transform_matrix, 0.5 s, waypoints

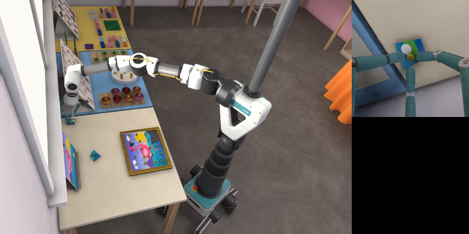R 527 -773 41, 9 -14 -99, 99 12 7, 22, tips 0 -18 199, 15 9 200, -15 9 200. Base. Camera 1061 311 1328, -58 -39 -72, -67 72 16
matrix: -0.111 0.990 0.089 0.527 0.983 0.123 -0.138 -0.773 -0.147 0.072 -0.986 0.041; gripper: 0.022; thumb: 0.000 -0.018 0.199; index: 0.015 0.009 0.200; middle: -0.015 0.009 0.200
base: 0.000 0.000 0.000

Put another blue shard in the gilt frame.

matrix: -0.113 0.990 0.087 0.529 0.983 0.125 -0.136 -0.776 -0.145 0.070 -0.987 0.021; gripper: 0.012; thumb: 0.000 -0.014 0.199; index: 0.010 0.006 0.200; middle: -0.010 0.006 0.200
